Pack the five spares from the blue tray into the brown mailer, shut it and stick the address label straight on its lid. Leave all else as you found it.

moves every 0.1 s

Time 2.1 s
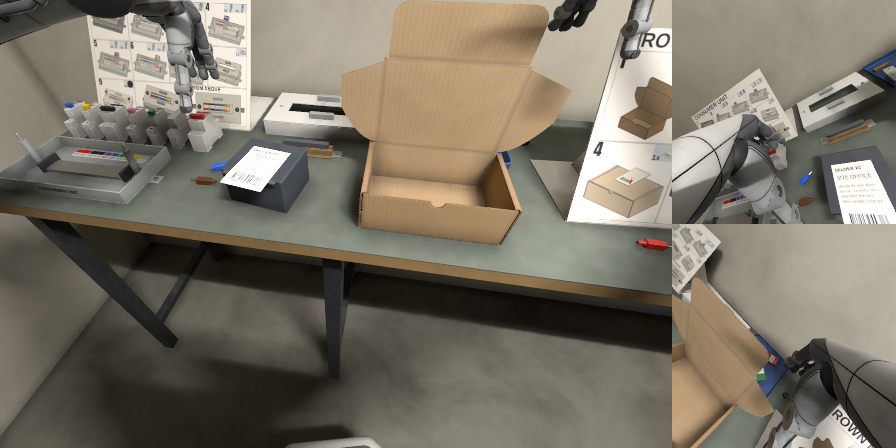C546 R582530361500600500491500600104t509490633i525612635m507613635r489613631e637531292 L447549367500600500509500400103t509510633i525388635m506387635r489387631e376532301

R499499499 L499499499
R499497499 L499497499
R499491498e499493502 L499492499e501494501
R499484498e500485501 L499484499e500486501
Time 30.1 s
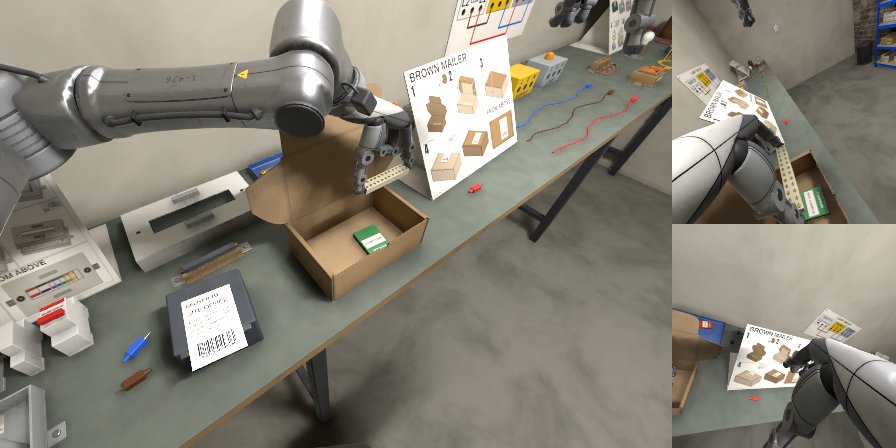C546 R581529361500600500491500600104t509490633i525612635m507613635r489613631e637530293 L520582350510599489423501437063t510503634i517396636m507452568r489454560e407544323

L499554496t498487502
L499555496501500500500t498487502
L498554497t498487502e500539497
L498552498t498487501e501536496
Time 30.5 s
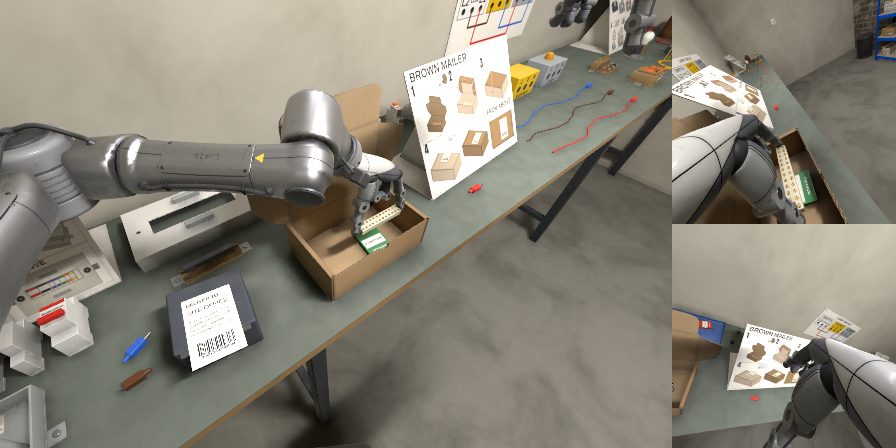C546 R581529361500600500491500600104t509490633i525612635m507613635r489613631e637530293 L519605349510599489423501437063t510503634i517395636m507452568r489454560e407560322

L499546499t498487501e500532495
L499537499t498487501
L499520499t498487501
Lt498487501
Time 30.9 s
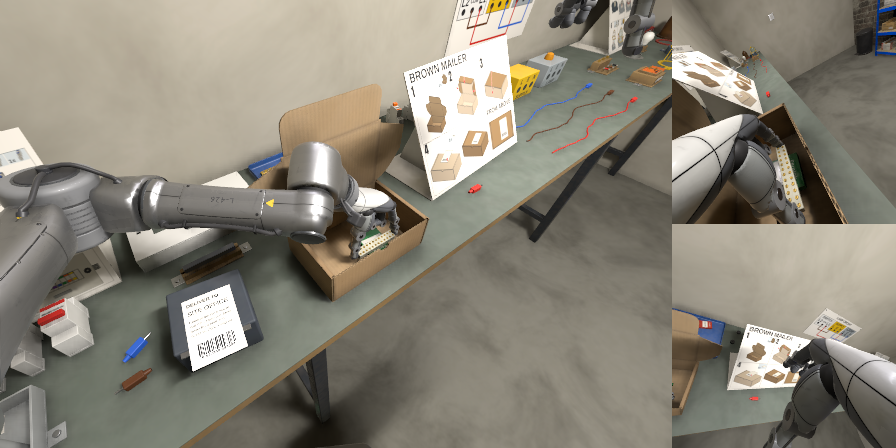C546 R581529361500600500491500600104t509490633i525612635m507613635r489613631e637530292 L519621349510599490423501437063t510503634i517395636m507452568r489454560e407571320

L499499499t498487501
Lt498487502
Lt499490502i500509502
Lt500497501i500503501
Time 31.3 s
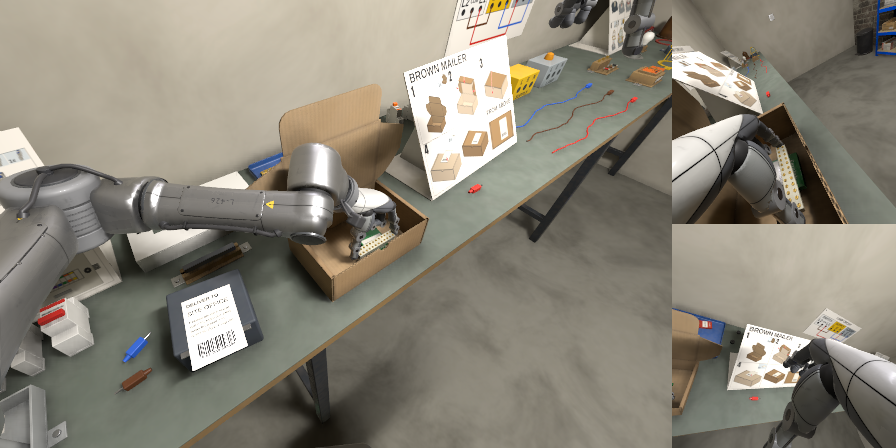C546 R581529361500600500491500600104t509490633i525612635m507613635r489613631e637530293 L519621349510599490423501437063t510503634i517395636m507452568r489454560e407572320

L499496499t500500499i501500500
L500485499t500501500i500501500
L500472498i500499500
L500456498t500499501
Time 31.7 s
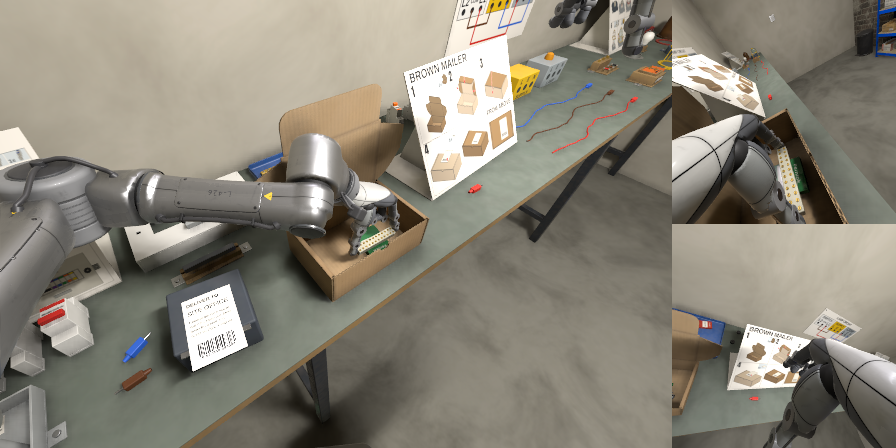C546 R581529361500600500491500600104t509490633i525612635m507613635r489613631e637530292 L520615349510599490423501437067t509507634i518396637m507452568r489454560e407568321

L499447498t500500501i500495498
L499441499t500502500i500495499
L499442499t500503499m500500501r500500501e501457503
L499442500500499500500i499495498m500501506r500502505e501456501
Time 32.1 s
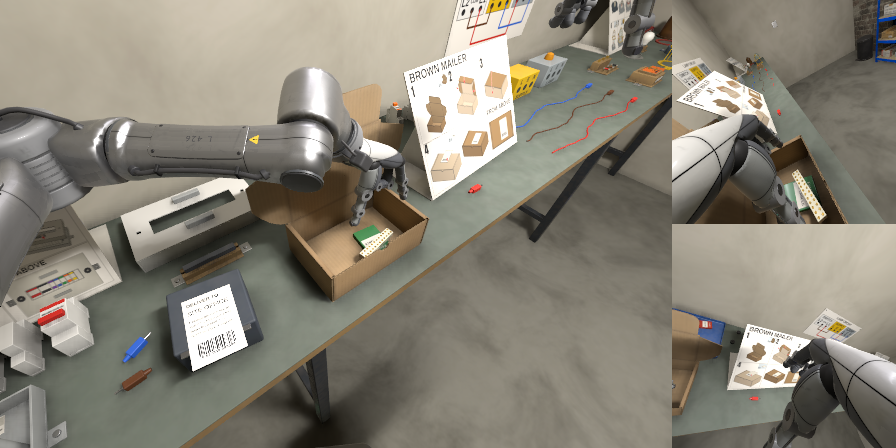C546 R581529361500600500491500600104t509490633i525612635m507613635r489613631e637530293 L520592349510599490423501437071t509509633i518391635m507452568r489454560e407551323

L498442501501498501500i499497499m500502508r500502508
L497442502501497501500t500501500m500502508r500502508
L496442505501496501500m500500506r500501506
L494443509501495501500m500499504
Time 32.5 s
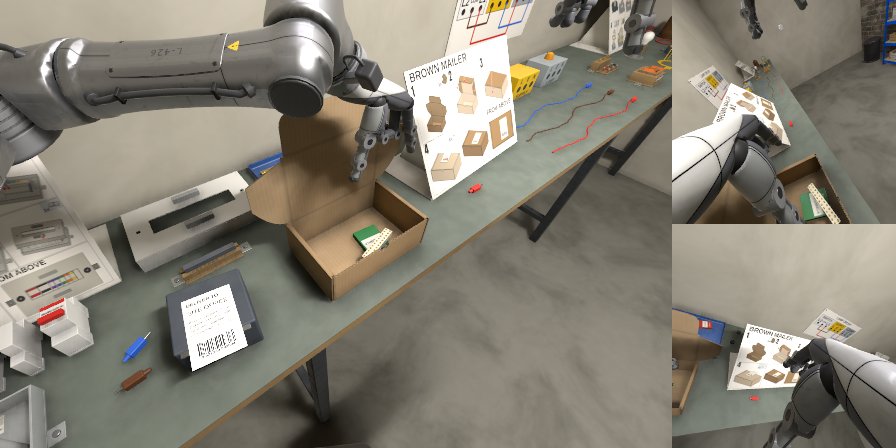C546 R581529361500600500491500600104t509490633i525612635m507613635r489613631e637530293 L519568350509599492426501433072t509510633i517388634m507454577r489456569e408534322

L492445513500495501500r500500502
L488449521500495502500
L484455528501495502500m500500501
L480466537502496501500
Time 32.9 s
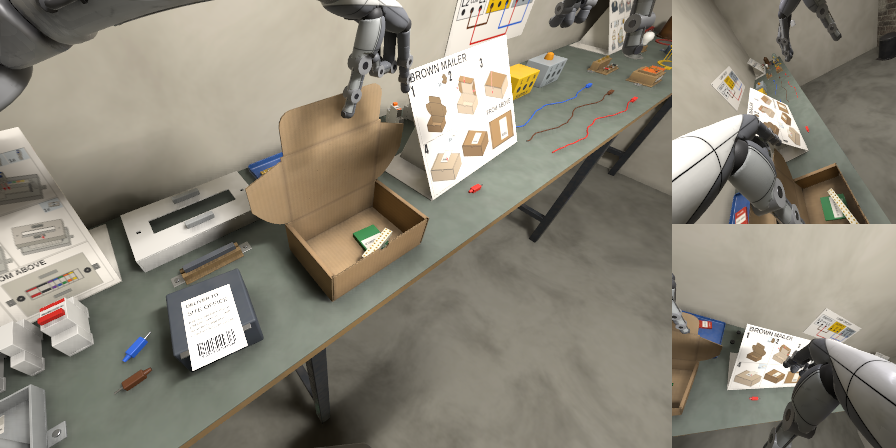C546 R581529361500600500491500600104t509490633i525612635m507613635r489613631e637530293 L514547359508599493431500428073t509510633i517388634m507453580r489456571e410521320

L477478544502496501500e503491498
L475492547501495501500
L475504548501495501500
L476517547502495501500
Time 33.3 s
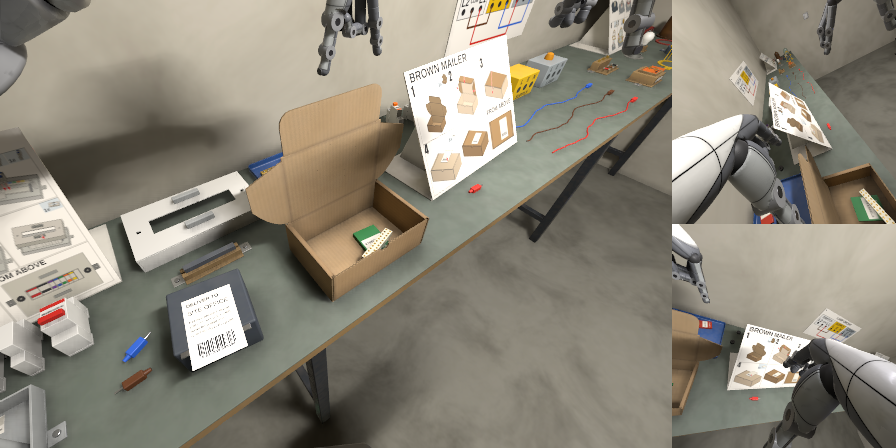C546 R581529361500600500491500600104t509490633i525612635m507613635r489613631e637530293 L504542379507600494435499424073t509510633i517388634m507453580r489456571e412520320

L477525545502495502500
L478532541502495502500
L480537538502495501500
L481541535502495501500e505522507
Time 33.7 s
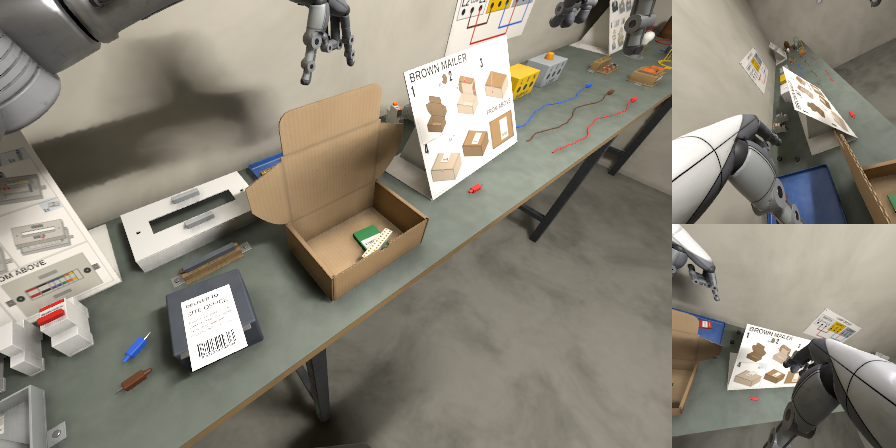C546 R581529361500600500491500600104t509490633i525612635m507613635r489613631e637530292 L495555397505600495441499419073t509510633i517388634m507453580r489456571e413528322

L482543533502495502500
L483546531502495502500
L485548529502495501500
L486549527502495501500
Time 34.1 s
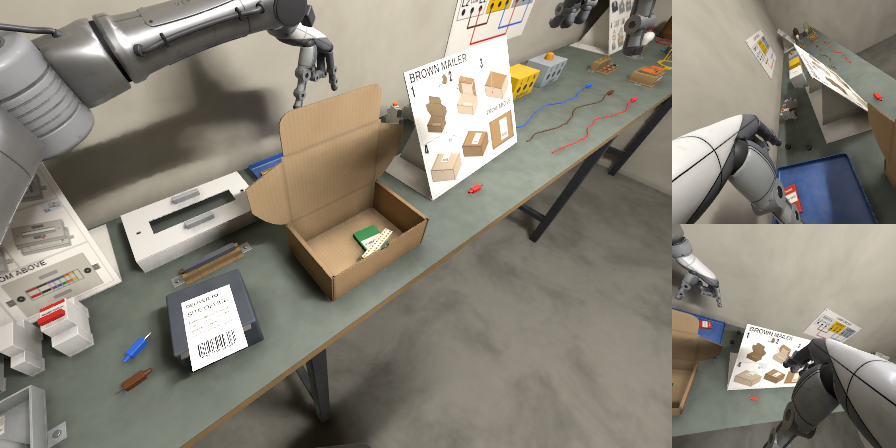C546 R581529361500600500491500600104t509490633i525612635m507613635r489613631e637530292 L488573411503600497446499416073t509510633i517388634m507453580r489456571e415538325

L485550526502495501500
L486550525502495501500
L487551524502495502500e518525506
L488552522502496502500
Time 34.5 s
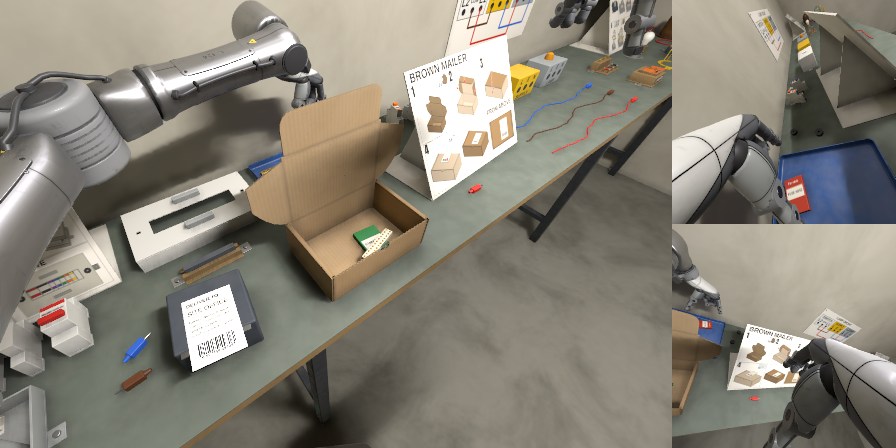C546 R581529361500600500491500600104t509490633i525612635m507613635r489613631e637530292 L482594422502600498453499412073t509510633i517388634m507453580r489456571e421548326

L489550521502496501500
L491544517502497501500
L493535512502498501500
L496521505
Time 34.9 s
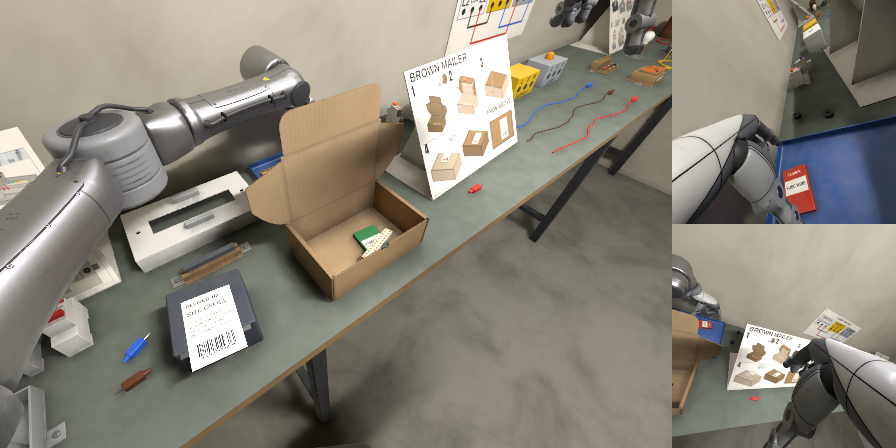C547 R581529361500600500491500600104t509490633i525612635m507613635r489613631e637530292 L478612430500600499456500410073t509510633i517388634m507453580r489456571e429558327

L498509501501499500500
hold
hold
hold
hold
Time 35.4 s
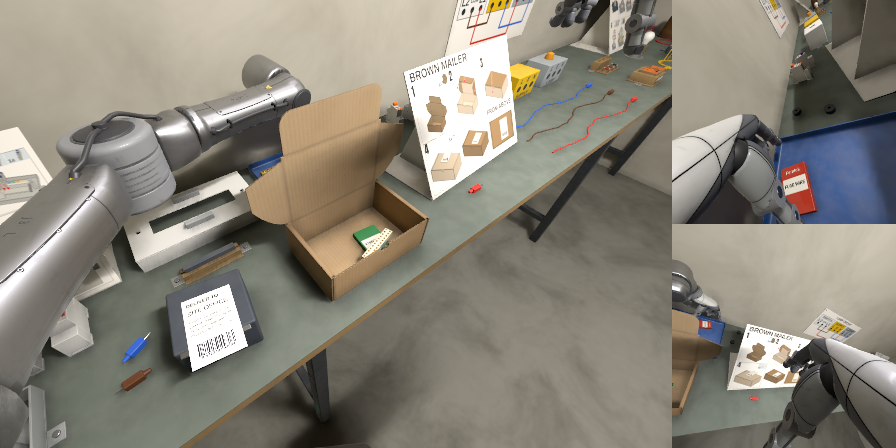C546 R581529361500600500491500600104t509490633i525612635m507613635r489613631e637530292 L478614431500600500457500410073t509510633i517388634m507453580r489456571e430559327

hold
L499499497
hold
L499499497
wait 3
Li501500500m500500504r500500501
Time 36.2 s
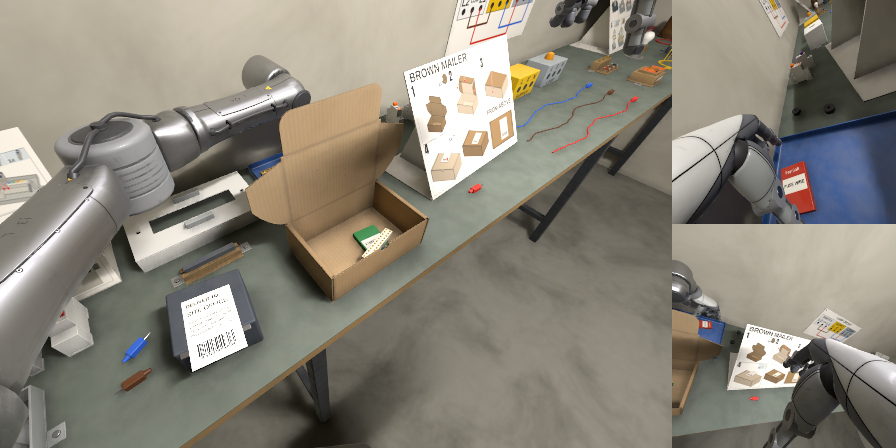C546 R581529361500600500491500600104t509490633i525612635m507613635r489613631e637530292 L478614431500600500457500410073t509510633i517388634m507453580r489456571e429560327

Li504499500m499499521r500502514
Li506499500m498477544r499487544
Li507499500m500442549r498454557
Lm501439533r499436545
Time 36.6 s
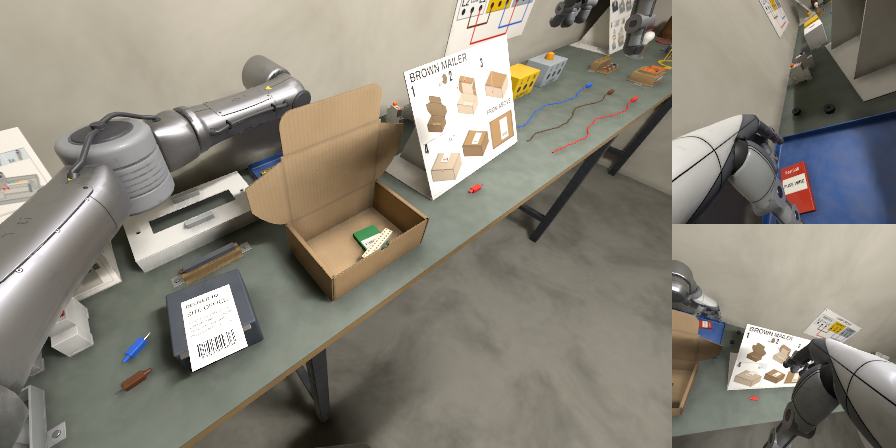C546 R581529361500600500491500600104t509490633i525612635m507613635r489613631e637530292 L478614431500600500457500410084t509510633i523388635m505433624r488446614e429560327

Lm502457511r501448518
Lm501482500r501470501
Lr501486498
L499501497t501496501i500504501m500502500r500499499
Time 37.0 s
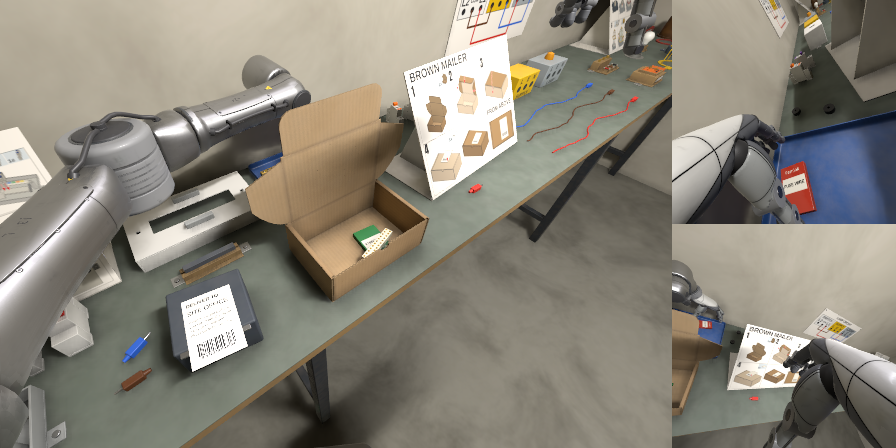C546 R581529361500600500491500600104t509490633i525612635m507613635r489613631e637530292 L478614431500600500457500410103t509510633i525387635m507388635r488390632e429560327

L498510496500504500500t501493501i500508501m500505500
L497520495500507501500
L498523496t501496500i500505500m500505500r500505500
L499519497500502500500t501497500i500504500m500505500r500505500
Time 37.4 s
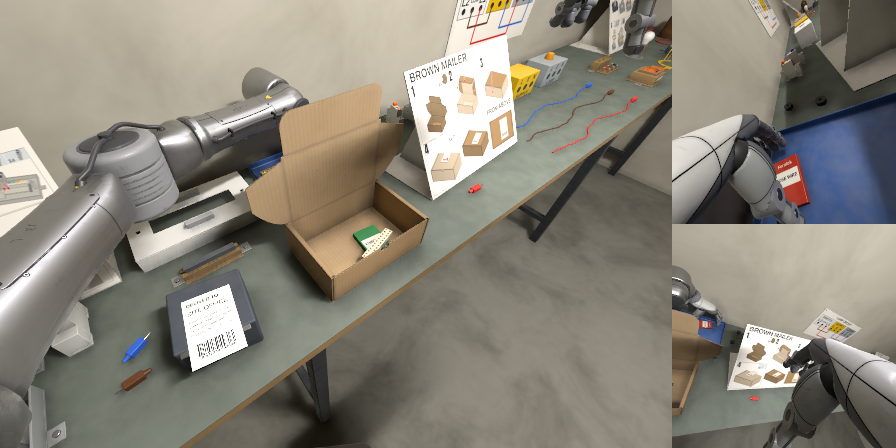C546 R581529361500600500491500600104t509490633i525612635m507613635r489613631e637530292 L478621430499600500452500413092t510503634i525396636m507393635r489394631e430563327

L499510497t501497500i500504500m500505500r500505500
Lt501496500i500504500m500505500r500505500
Lt501496500i500504500m500505500r500505500
Li500504500m500505500r500505500
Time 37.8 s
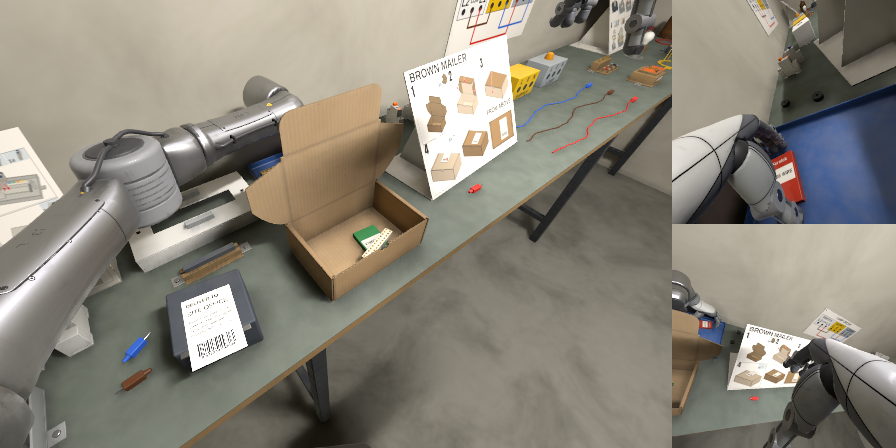C546 R581529361500600500491500600104t509490633i525612635m507613635r489613631e637530292 L478624430500600500451500413082t511498634i525401636m507398635r489401631e430565327

Lt501496500i500504500m500505500r500505500
Lt501496500i500504500m500505501r500505500
Li500504500m500505501r500505500
Lt501496500i500504500m500505500r500505500
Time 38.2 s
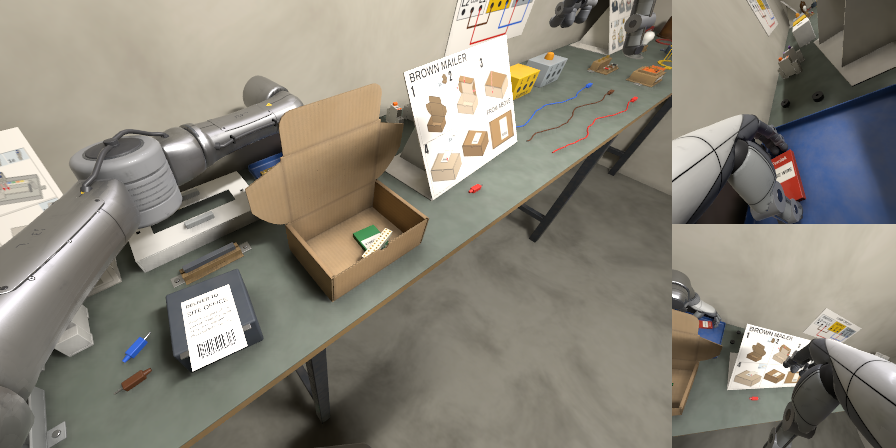C546 R581529361500600500491500600104t509490633i525612635m507613635r489613631e637530292 L478624430500600501451500413074t511494634i525406636m507402635r489406631e430565327

Lt501496500i500504500m500505500r500505500
Lt500501500i500504500m500505500r500499500
Li500504500m500505500r500499500
Li500505500m500505500
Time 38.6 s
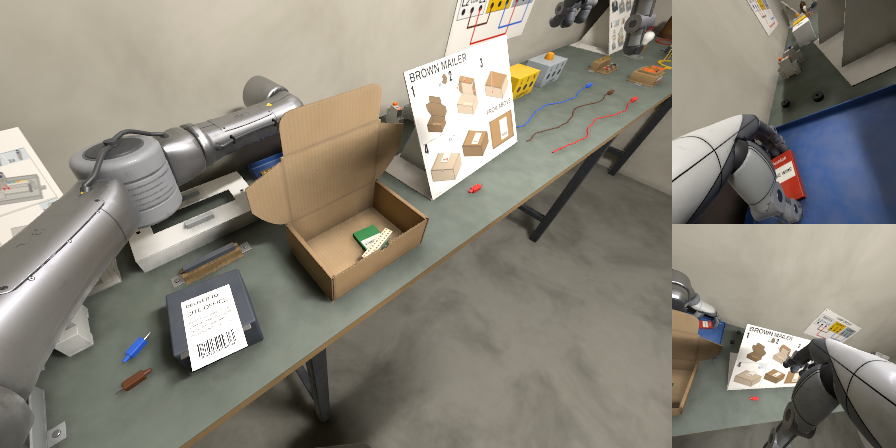C546 R581529361500600500491500600104t509490633i525612635m507613635r489613631e637530292 L478624430500600501451500413070t511494634i525410636m506406635r489407631e430565327

Li500505500m500505500
Lm500505500
Li500505500m500505500
L499492497i500505500m500499500
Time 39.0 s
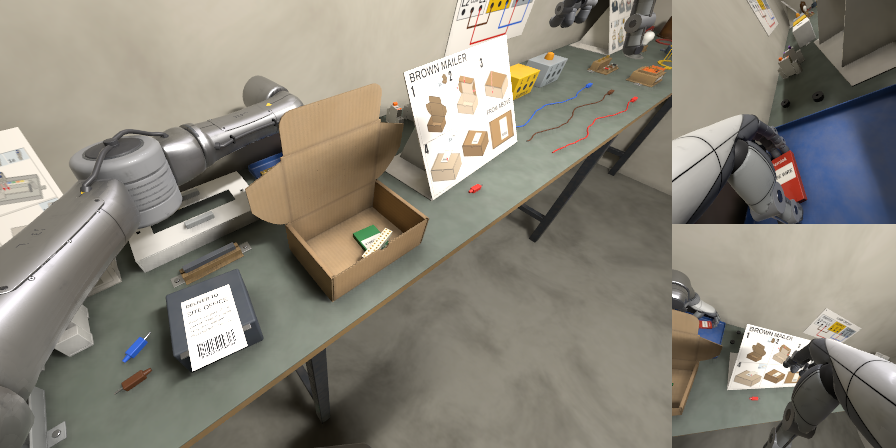C546 R581529361500600500491500600104t509490633i525612635m507613635r489613631e637530292 L478624430500600501451500413068t511496634i525413636m506411635r489407631e430565327

L499481497i500505500m500499500
L499468498t500496500i500500499m500501500e501481503
L500461498t501491501i499502500m500503500r500501500
L499463498t501486500i499505499m500504499
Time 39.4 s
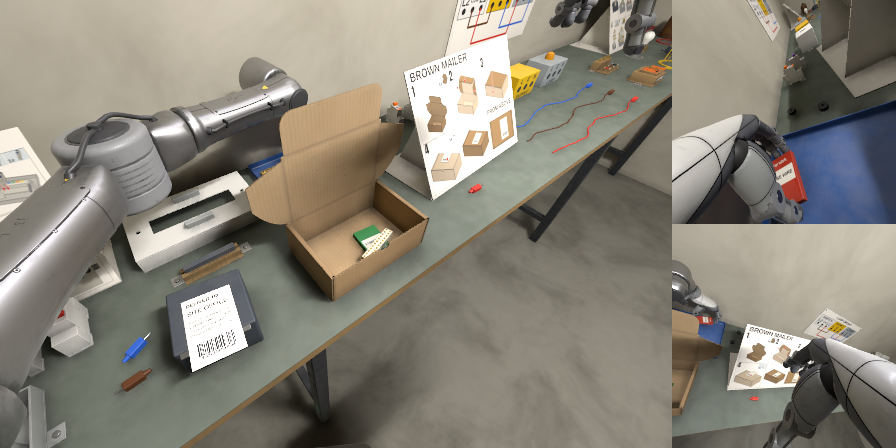C546 R581529361500600500491500600104t509490633i525612635m507613635r489613631e637530292 L478613430499600500451500413067t511496634i525413635m506411635r489407631e428559327

L500471497t501487500r500502500
L499483498t500489500i500508499m500505499
Lt500489500r500502500
Lt500489500
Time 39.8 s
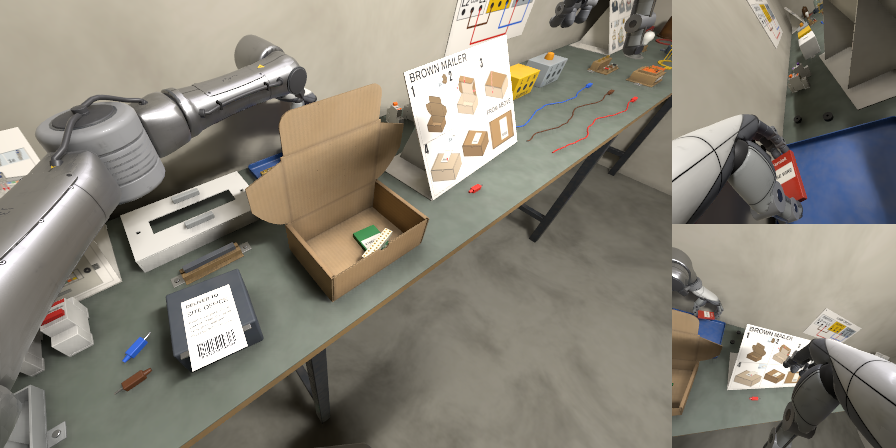C546 R581529361500600500491500600104t509490633i525612635m507613635r489613631e637530292 L478605430500600500451500413065t511494634i525414635m507411635r489408631e428555328

L499499498t500489500r500502500
L499498497t500489500
L501486492t500489500
L503471485t500489500
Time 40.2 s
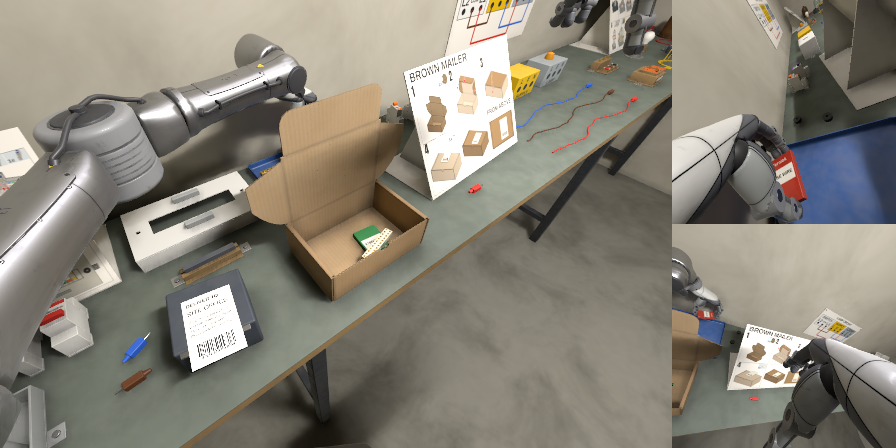C547 R581529361500600500491500600104t509490633i525612635m507613635r489613631e637530292 L478604429500600500451500413065t511494634i525414635m507411635r489409631e426554327

L506457479t500489500
L507451475t500489500e483473496
L509448472t500489500e486470496
L510449471t500489500e489470495
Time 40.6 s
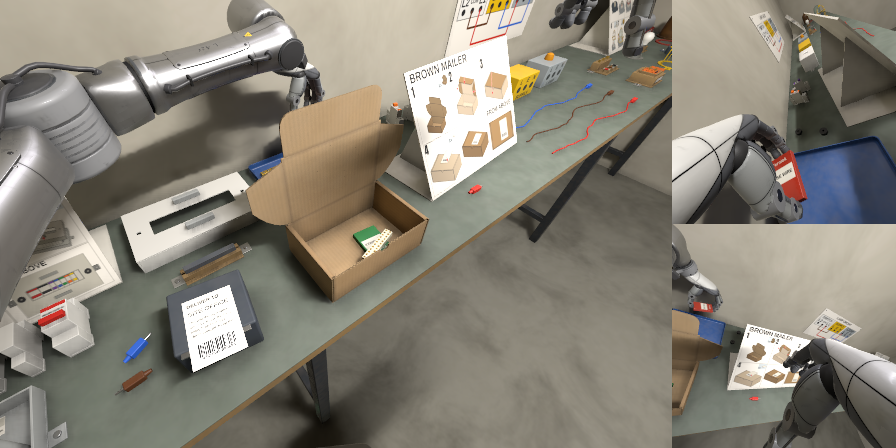C546 R581529361500600500491500600104t509490633i525612635m507613635r489613631e637530292 L481585420500600501451500413065t511494634i525414635m507411635r489409631e417543326

L510451469499498500500t500489500e491474495
L511450468499495500500t500489500e493473494
L511452466499491500500t500489500e496472494
L513453464499487500500t500489500
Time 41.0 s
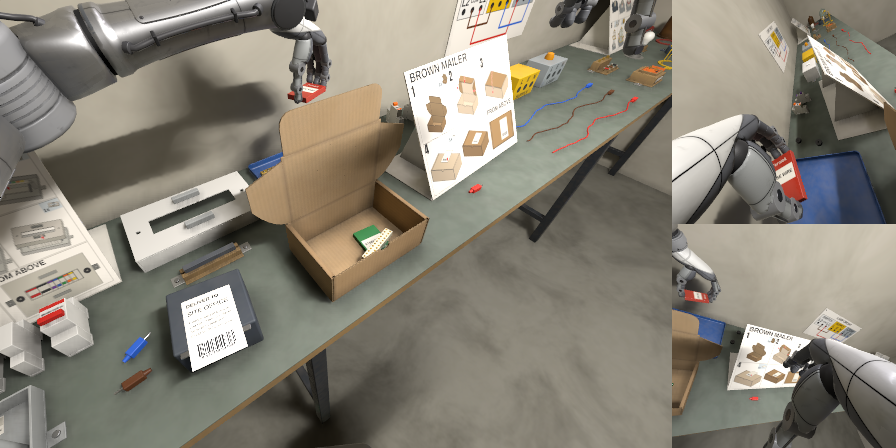C546 R581529361500600500491500600104t509490633i525612635m507613635r489613631e637530292 L486565407499600500458500409065t511494634i525414635m507411635r489410631e412531323

L514456461499485500500t499489500
L515459459500485500500t499489500
L516464456500485500500t499489500m500504500
L517468453499485500500t499489500e509471493
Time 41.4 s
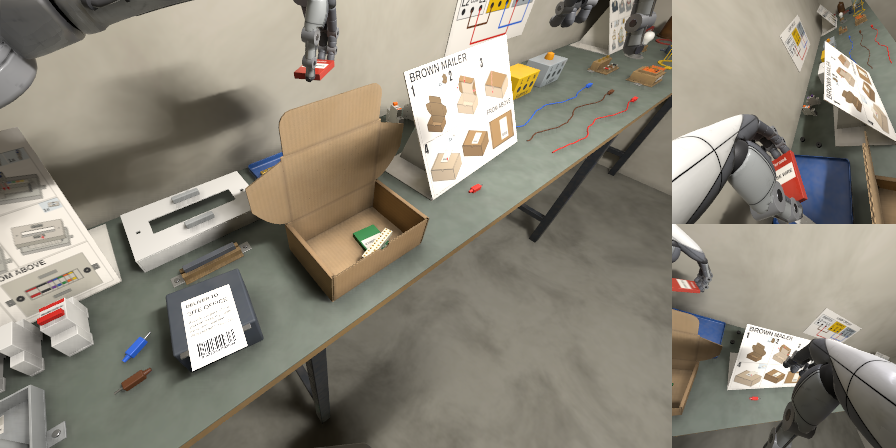C546 R581529361500600500491500600104t509490633i525612635m507613635r489613631e637530293 L493548391500600501478501402065t511494634i525414635m507412635r489410631e412520320

L518474450499485500500t499489500
L519479448499485500500t499489500r500502500
L519489446499485500500t499489500
L519497445499485500500t499489500
